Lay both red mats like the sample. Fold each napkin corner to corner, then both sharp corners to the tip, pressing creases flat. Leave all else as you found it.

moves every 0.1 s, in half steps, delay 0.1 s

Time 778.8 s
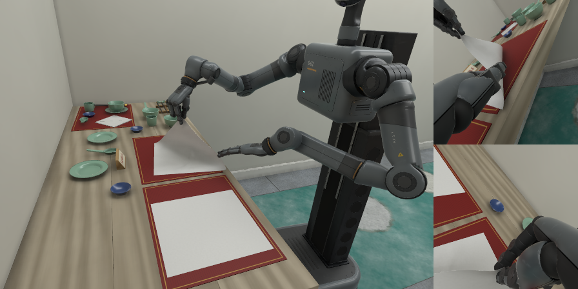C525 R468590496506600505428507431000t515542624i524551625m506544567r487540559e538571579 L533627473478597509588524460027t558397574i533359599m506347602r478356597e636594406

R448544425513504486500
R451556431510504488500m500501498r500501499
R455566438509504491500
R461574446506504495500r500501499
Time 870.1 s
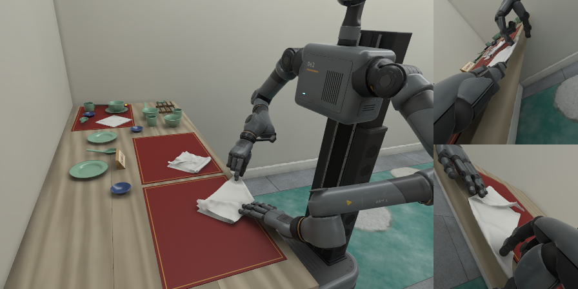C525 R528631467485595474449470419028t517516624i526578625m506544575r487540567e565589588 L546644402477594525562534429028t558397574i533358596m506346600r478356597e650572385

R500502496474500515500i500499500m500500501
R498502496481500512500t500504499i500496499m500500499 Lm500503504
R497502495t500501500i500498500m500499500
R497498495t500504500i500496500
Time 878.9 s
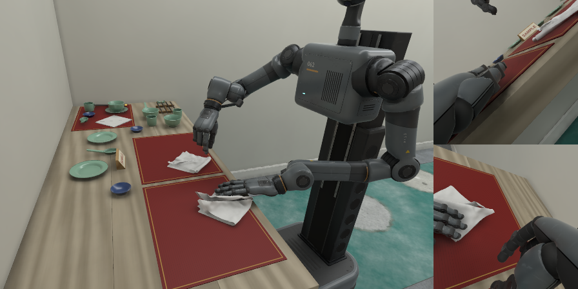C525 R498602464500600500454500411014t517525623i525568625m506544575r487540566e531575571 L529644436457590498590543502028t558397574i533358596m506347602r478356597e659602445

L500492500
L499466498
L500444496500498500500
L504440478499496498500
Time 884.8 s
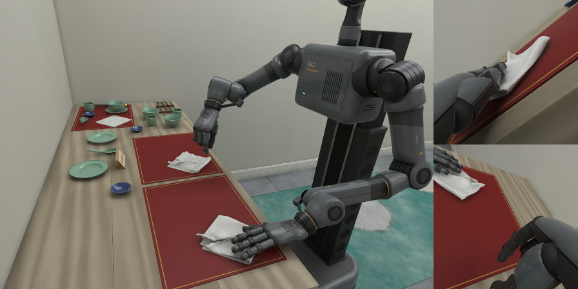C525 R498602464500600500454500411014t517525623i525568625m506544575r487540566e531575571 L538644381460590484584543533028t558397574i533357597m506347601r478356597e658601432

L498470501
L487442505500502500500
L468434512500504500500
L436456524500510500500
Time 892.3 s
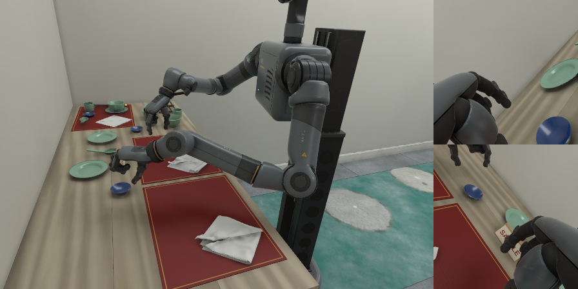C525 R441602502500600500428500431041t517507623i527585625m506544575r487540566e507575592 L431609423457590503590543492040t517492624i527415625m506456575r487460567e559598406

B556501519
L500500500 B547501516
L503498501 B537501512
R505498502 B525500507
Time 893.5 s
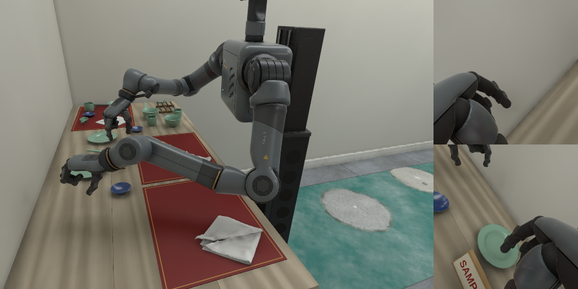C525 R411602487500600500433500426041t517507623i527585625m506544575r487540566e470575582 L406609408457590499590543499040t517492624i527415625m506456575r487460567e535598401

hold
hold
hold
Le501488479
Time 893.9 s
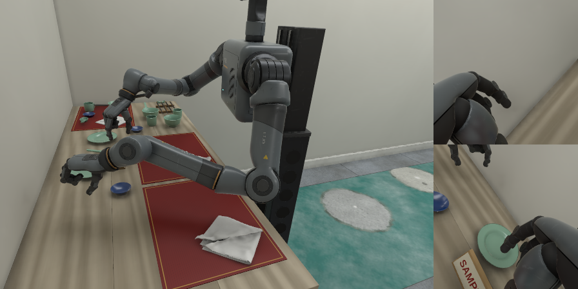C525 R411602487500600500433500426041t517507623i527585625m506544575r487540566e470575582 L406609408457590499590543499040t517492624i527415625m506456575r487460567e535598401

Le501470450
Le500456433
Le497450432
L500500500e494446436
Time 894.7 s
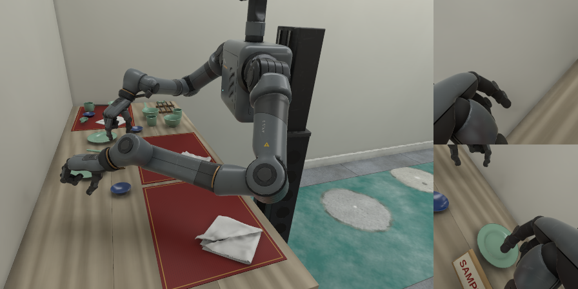C525 R411602487500600500433500426041t517507623i527585625m506544575r487540566e470575582 L406609408456590499590544499040t517492624i527415625m506456575r487460567e534580379

hold
hold
hold
R488502499495504496500 L497496515507494496500
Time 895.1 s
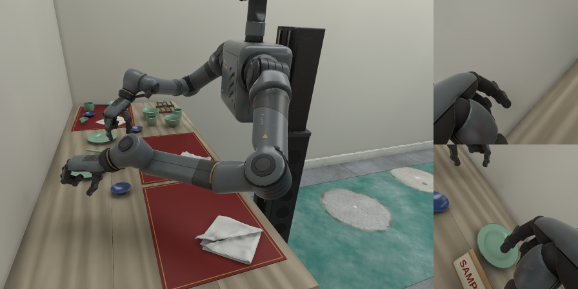C525 R411602487500600500433500426041t517507623i527585625m506544575r487540566e470575582 L406610408456590499590544499040t517492624i527415625m506456575r487460567e533574375

R477506498491506491500 L493498530516488492500
R465510498488508486500 L490502543521484489500
R459514499486512485500 L491504547525480487500
R455514496483514484500 L491504549527480486500
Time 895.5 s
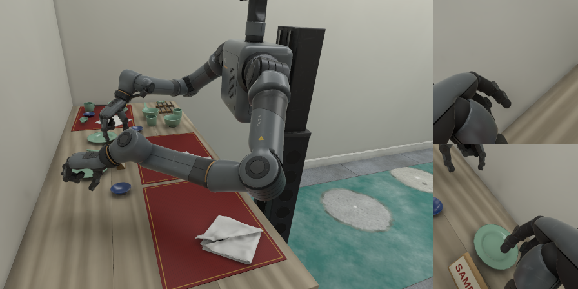C525 R406603487507600494430500428041t517507623i527585625m506544575r487540566e469576581 L405610413460592505592539510040t517492624i527415625m506456575r487460567e529577377

R455516496482512482500 L491506549527480486500
R453514497482512482500 L490506550528478488500e471528535
R453516497482514482500 L491508549528478488500
R453516495483514484500 L491506549529480490500
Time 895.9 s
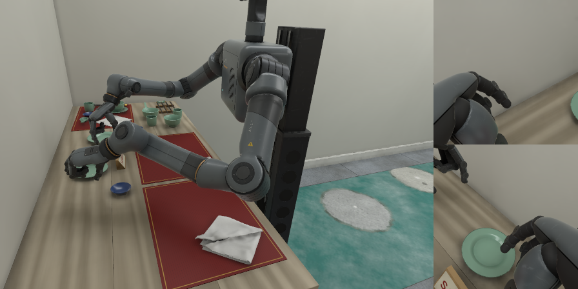C525 R397606485519596481424502435041t517507623i527585625m506544575r487540566e466577576 L403611425467592519591526532040t517492624i527415625m506456575r487460567e523584384

R453516497483512484500 L492506551529480492500
R453516497480514483500 L494506550528478493500
R453518497481514485500 L493508548528478493500
R457516495484512486500 L491508549529478494500
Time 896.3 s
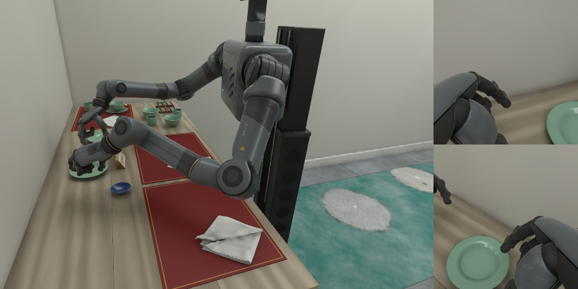C525 R387609483529589466418504443041t517507623i527585625m506544575r487540566e463577570 L401612436469589534586511550040t517492624i527415625m506456575r487460567e518591394

R460514496484512486500 L492508547529480494500
R465512498486510489500 L496506540525482496500
R472510498489508492500 L497504533520486499500e497512529
R486504498493506495500 L499504521511492499500
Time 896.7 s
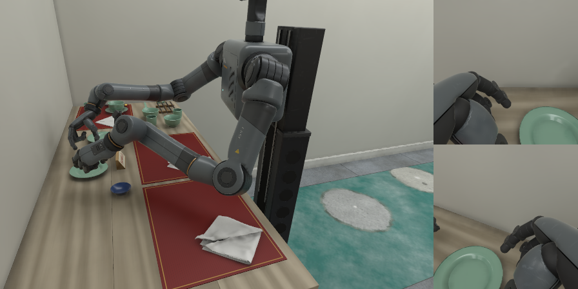C525 R378613482535581453414507449041t517507623i527585625m506544575r487540566e460577563 L399614446466581547577496563040t517492624i527415625m506456575r487460567e516596404

hold
hold
R500500500
hold
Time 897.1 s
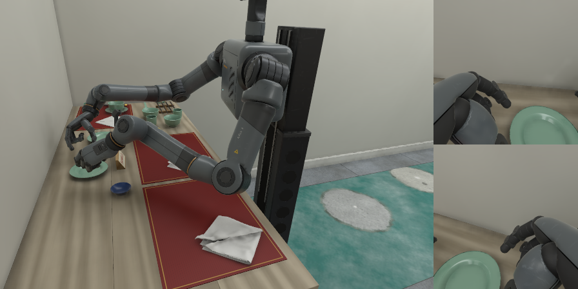C525 R376613481536578449413508451041t517507623i527585625m506544575r487540566e459577561 L399614449464579549575493566040t517492624i527415625m506456575r487460567e516597406

R500502500 L500502500
R500514500 L499514498
R499532498 L499532498
R498558496 L499556498
R499574498 L499574498
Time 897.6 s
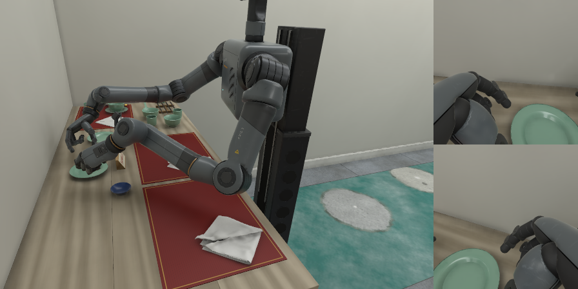C525 R376616481536578449413508451041t517507623i527585625m506544575r487540566e460577560 L399618449464579549575493566040t517492624i527415625m506456575r487460567e517597407

R502564499 L499564498
R500542500 L502544499
R500520500 L502520499
hold
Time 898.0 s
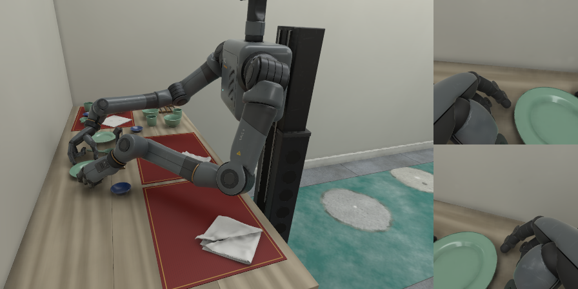C525 R376629481536578449413508450041t517507623i527585625m506544575r487540566e460579556 L399631448464579549575493566040t517492624i527415625m506456575r487460567e519599409

Ri500501500 L500506500t499498500i500503500r500500499
Lt499494500i499507500m500500497r500500497
R500504500 L498504501t499492500i499509500
R504502495 L496502505m500500497r500500497e492498497
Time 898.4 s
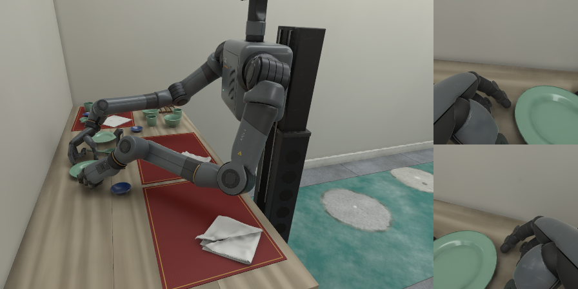C525 R376629481536578449413507451041t517507623i527585625m506544575r487540566e460579555 L399631448464579550575493566039t518492624i527416625m506456574r487460566e519599409

R508500489t499501501 L494500510t499496500i500503500m500500497r500500497
R509500487 L490500512t499500500i500498500m500500497r500500497
R510500484 L488500515t499507500i501492500m500500504r500500504
R509498487497500499500t500502500i500497500m500500499 L489498514504500503500t499508500i501492500
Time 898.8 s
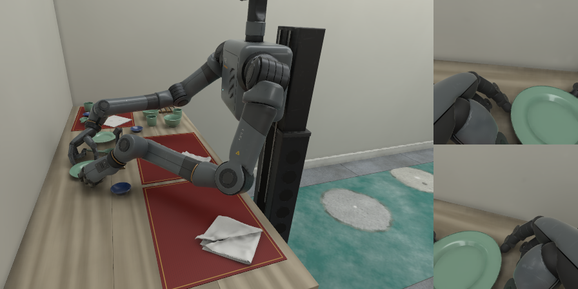C525 R377629479536578449413507451041t517507624i527585625m506544575r487540566e461580556 L398630450464579550575493566031t518487624i526422625m506456570r487460562e518599409

Rt501506500i500493500m500500497r500500498 L495496512t499507499i501493499
R504498495497500499500t501510499i499489499r500500497 Lt500504499m500500501
R503498496m500500497
Rt501508499m500500497r500500497
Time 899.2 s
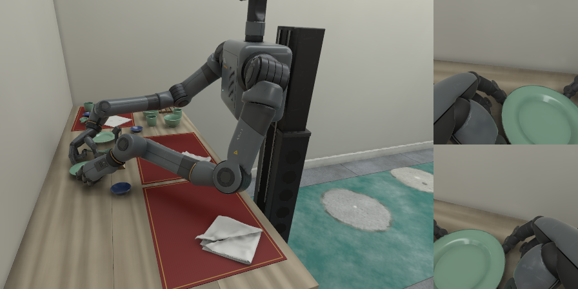C525 R378629478536577448413508451036t516510624i527581625m506544573r487540565e461581556 L396630452463578551575493566044t516495623i527413625m506456575r487460567e517599411

Rt501505500i500496500m500500497r500500497 Li500501500
Rt501502500i500498500m500500497 Lt502499501i500501501
R503498496497500499500t500496501i500503501m500500497r500501498 L498500501501500502500i500502501
R504496494495500498500t501494500i501507500m500500499r500501500 L498498501504498503500t502500501
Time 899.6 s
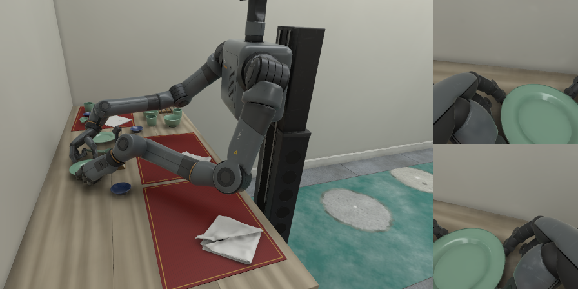C525 R378629477536577448413507451027t516516623i526575624m506544569r487540561e461581556 L396630452463578551575493566044t516496623i527413625m506456575r487460567e517599411

R504490494490500494500t501501500i500498500m500500501r500501501 L497492504510498506500t501496500i499505500r500500499
R504486495487500491500i500496500m500500503r500500502 L497488504513500509500t501491500i499509500m500500497r500500497
R503488496487500491500t501504500m500500503r500500502 L499488503513500509500t501488500i499512499
R503492496489498492500i500498500m500500503r500499502 L499488503511500508500i499509499m500500497r500500497
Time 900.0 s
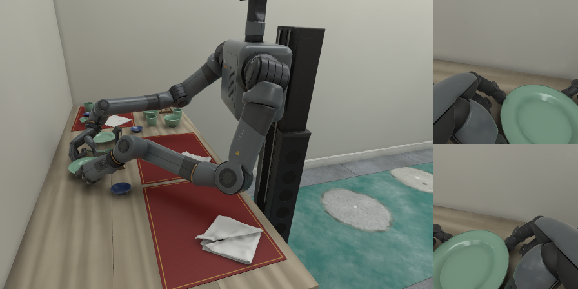C525 R379627476539572443414508450030t516514623i526577625m506544569r487541562e461581555 L396629453460573555575492565041t516494623i527416625m506456574r487460566e518600411

R503494496r500500502 Lt501492500i500507500m500500497r500500497
Rm500500502 Lt501495500i500504500m500500497r500500497
Rr500500502 Lt501497500i500502500m500500497r500500497
Rt501500500 Lt501498500i500502500m500500497r500499498
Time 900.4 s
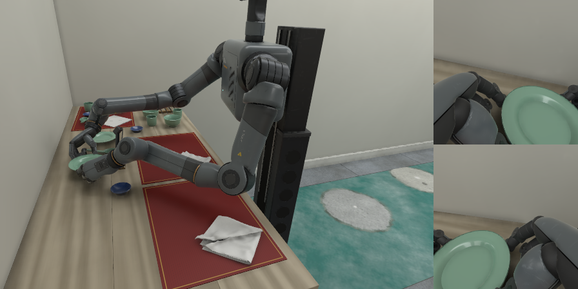C525 R379626476543568440414509449027t516516623i526576625m506544572r487541564e461581554 L395627453457569559575491565028t516485624i526425625m506456570r487460562e520600412

R500496500 L499496503i500501500m500500499r500499500
R500484500 L499484503t501499500m500500501r500500502
R501468497m500500501 L500468500t501500500m500500503r500500503
R505450493500502500500 L503450492m500500503
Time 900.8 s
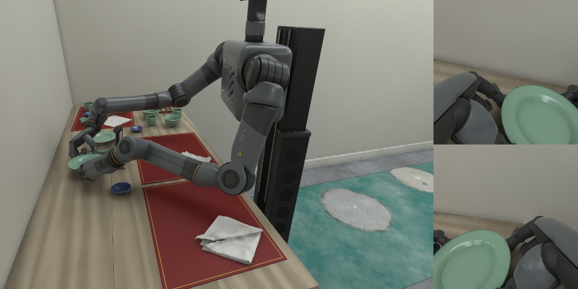C525 R379624476543568440415509449028t516516623i526576625m506544573r487540566e461580555 L395626453457569559576491565027t516484624i526425625m506456568r487459561e520600411

R513442478500504500500 L509442478500502500500i500499500m500500503r500500502
R526456451500506500500 L518456448500506500500e515480445
R537476427500508500500 L529476425500508500500t501507500i501491500m500500502r500500502e532474430
R541492417500510500500 L532490412500510500500t501499500i500501500
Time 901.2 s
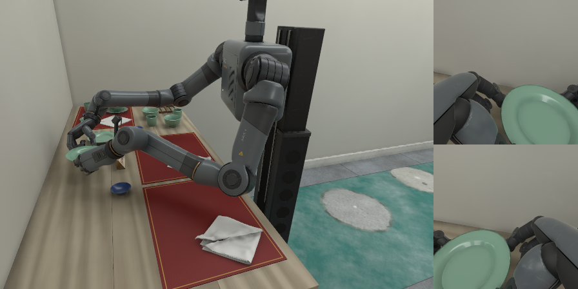C525 R382614471541568439413508451028t516516623i526576625m506544574r487540566e462581557 L397616448458569560577492563028t516485623i526424625m506456572r487459564e521598405

R536496426501508502500 L528496423500510500500i500501500
R527500448500506500500 L521500444t501504500i501496500m500500501
R517500471500504500500 L511498470500504500500
R507500487 L504498487
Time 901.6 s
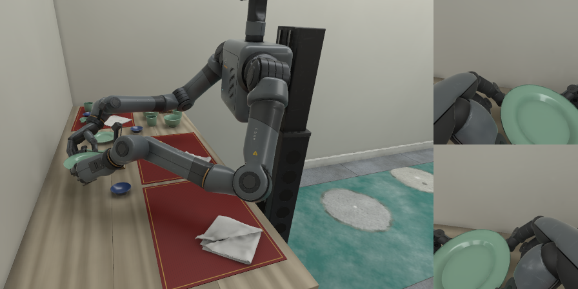C525 R390613456537568437411509456028t517516623i526576625m506544574r487540566e465585553 L404615432462569562580492559031t516486624i526421625m506456573r487459565e529592393

hold
hold
hold
B499500501
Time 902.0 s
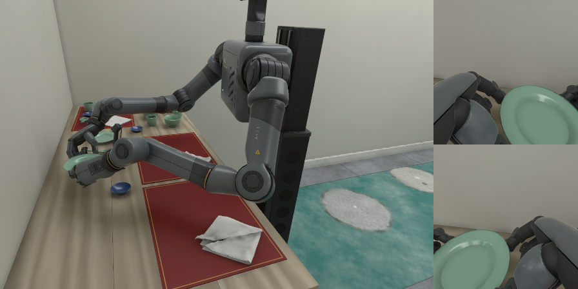C525 R391613454537568437410509457028t517516623i526576625m506544574r487540566e465585552 L404614430463569563581492558039t517491624i527416625m506456574r487459565e530591391

B493500504
B483500509
B472500516
B462499522
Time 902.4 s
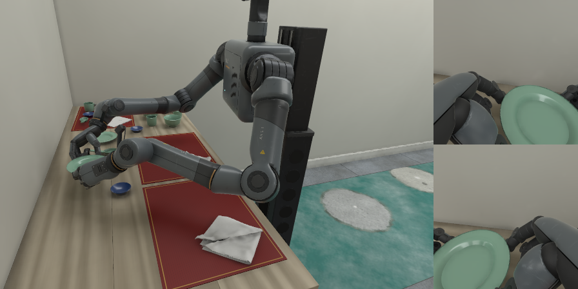C525 R395614453538568437411509455028t517516623i526576625m506544574r487540566e468585552 L409615429462569562580491559039t517491624i527416625m506456574r487459565e534591392

R509494500 B454499527
B446499530
L503498501 B441498531
R503496501 L503498501 B436498535
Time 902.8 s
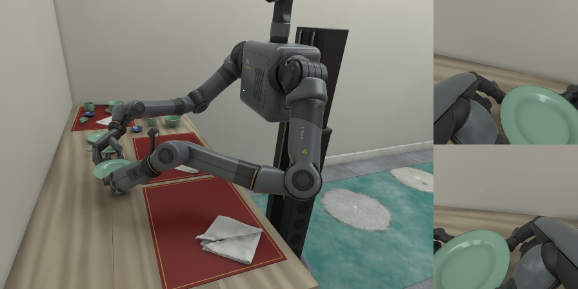C525 R420614445543568441415509448028t517516623i526576625m506544574r487540566e482585551 L436615422457569559575491565039t517491623i527416625m506456574r487459565e560591395

B434498536
B432498536
L501498502 B433498537
R500500500 B436498536
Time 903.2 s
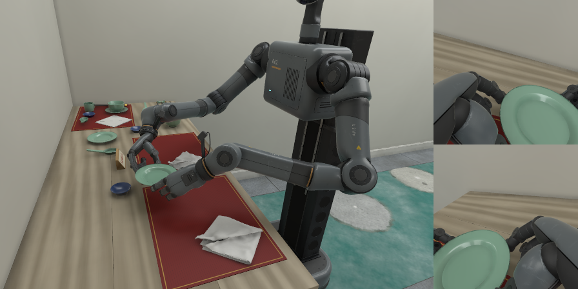C525 R454613438549568446421509439028t517516623i526576625m506544574r487540566e504585550 L473615418451569553567492573039t517491623i527416625m506456574r487459565e598591404

B441498533
B446498530
B453499525
B462499519
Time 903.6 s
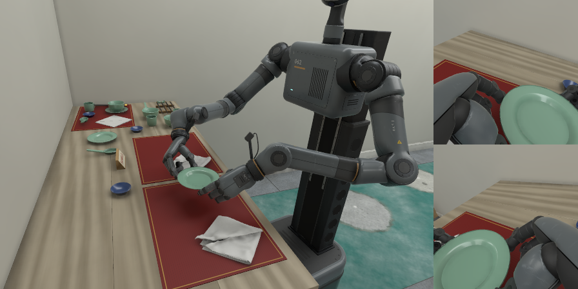C525 R485613435554568451428508432028t517516623i526576625m506544574r487540566e524585551 L506614417445568548560492580039t517491623i527416625m506456574r487459565e633591416

R496502502 B471499515
L494502501 B481499510
R496502500
hold
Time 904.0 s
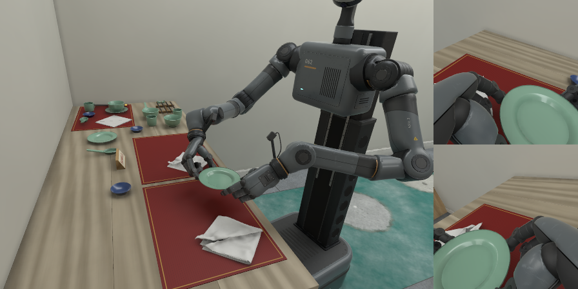C525 R499613436556568453430508429028t517516623i526576625m506544574r487540566e534585553 L519614418443568546556492582039t517492623i527416625m506456574r487459565e650591424

hold
hold
hold
hold
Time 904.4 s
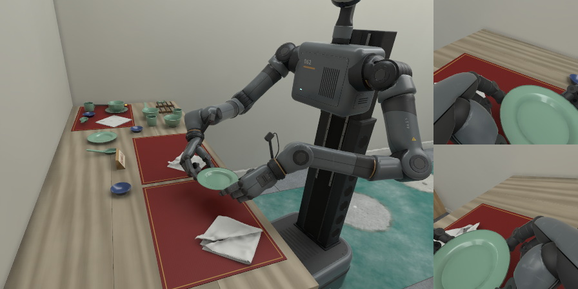C525 R497613436556568453430509429028t517516623i526576625m506544574r487540566e534585554 L518615418444569546557491582039t517492623i527416625m506456574r487459565e649591424

hold
hold
hold
hold
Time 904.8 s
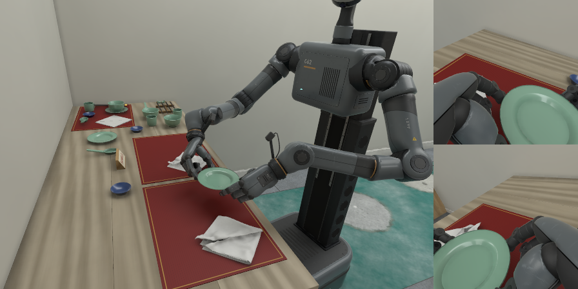C525 R497613436556568453430509429028t517516623i526576625m506544574r487540566e534585554 L518615418444569546557491582039t517492623i527416625m506456574r487459565e649591424

R500508500 L501508502 B500500500
R496522502 L498522501
R496540502 L496540502
R498552501501500502500 L498552501499498498500
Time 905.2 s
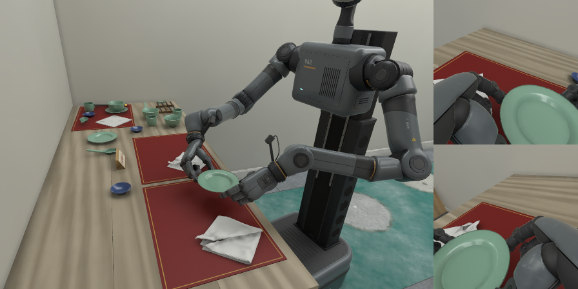C525 R497617436556568453430509429028t517516623i526576625m506544574r487540566e535586553 L518618418444569546557492582039t517492623i527416625m506456574r487459565e649592425

R500548500506500508500 L502548499494498492500
R500536500513500516500 L502536499486500487500
R501524502513500516500 L502524499486500485500
R499518503511500512500 L503518501489500488500t500501500i500499500
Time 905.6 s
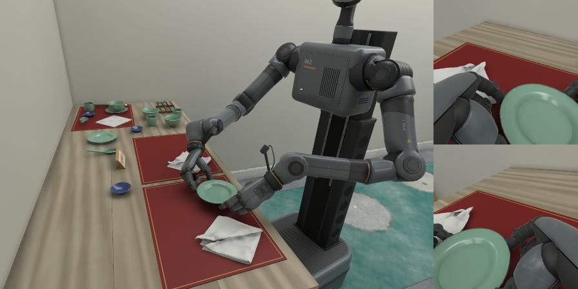C525 R496626436551575457430508429028t517516623i526576625m506544574r487540566e536587552 L518628418448575541556493583039t517492623i527416625m506456574r487459565e648594427

R496510505t500495501i501505501 L504508498494500492500t500504500i500496500r500501501
R492502506t500486501i502515501m500500501r500500501 L508502494t500509501i501491501m500500501
R489498510t500480500i502520500 L511498490500500500500t500512500i501488500
R489498510t500482499i501517499 L513500491t501511500i501490500m500500501r500500501
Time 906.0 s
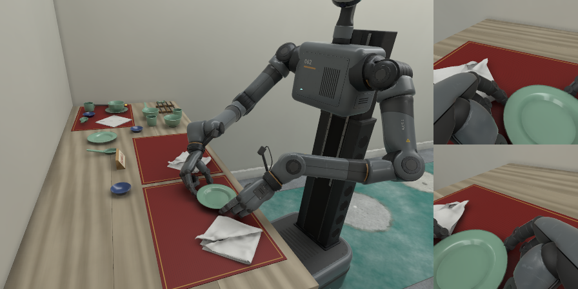C525 R495628437548578460429507429041t517507624i527586626m506544574r487540566e536586552 L520630417452579538555493583049t516498624i528409626m506456574r487460566e646594427

R489498510t501487498 L512500492i501494499
R491500509t500496499 L508500494t500502500i500498500
L504500495
Rt500502501 Lt500499500
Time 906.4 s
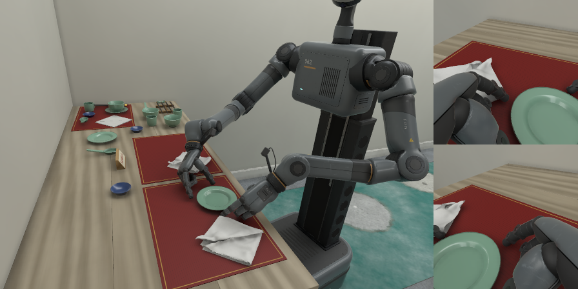C525 R493628439548578460429507429062t517493623i528598625m506544575r487540566e535586552 L522629415452579539555493583061t517506624i528401625m506456575r487460567e649593426

R500500500
hold
R500496500 L500496500
R500482500 L500482500
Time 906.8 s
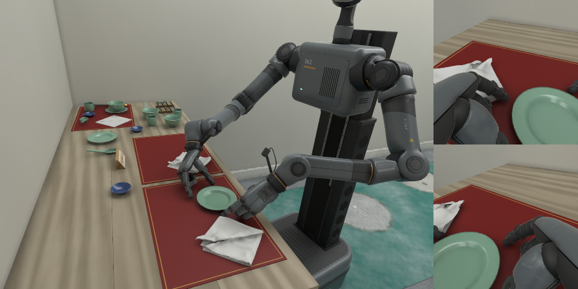C525 R493628439548578460429507429061t517494624i528598625m506544575r487540566e535586553 L522629415452579539555493583060t517505624i528402625m506456575r487460567e649593426

R494464501t500502500i500497500 L496464500t500498500i500502500e496488484
R475444499t500507500i499491500 L480442497t500492500i499507500
R452430498501502502500t500511500i499488500 L459426494500502500500t500489500i499511500
R427434497t500510499i500495500 L435432491t500490500i499510500
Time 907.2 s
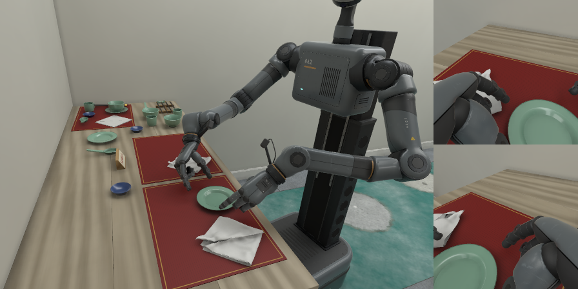C525 R490619439548578460429507430053t517499624i528592625m506544575r487540566e533584553 L519620414452579538555493583053t517501624i528407625m506456575r487460567e647591423

R418448497t500502499i500495500 L420448489499502498500t500498500i500502500r500500499
R432464499500502500500t500503500 L432468490i500499500r500499500
R457478499i500495500 L456480493t500501500i500499500r500499500
R480486501i500499500 L481488498t500495500i499505500m500500499r500500499
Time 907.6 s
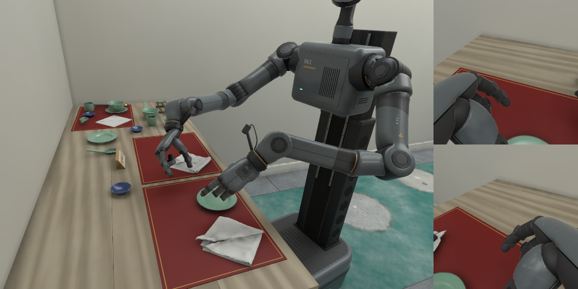C525 R474609438547578459428507431043t517505624i527586625m506544575r487540566e526574546 L504610412453579539556493582046t517496624i527411625m506456575r487459566e632587419

R496494500t500502500i500497500 L496494500t500490500i499509500m500500497r500500497
Rt499499500i500501500 Lt500489500i499510500
Rt499500500i500498500 Lt500501500i500499500m500500501r500500501
R500500500i500502500
